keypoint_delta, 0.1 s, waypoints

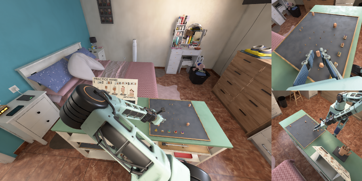R 211 653 425, 56 73 39, 57 0 -82, 27. Base. Camera 1543, 0 65 76, 100 0 0

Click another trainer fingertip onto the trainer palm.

R505517504499500499500500499 B500500500
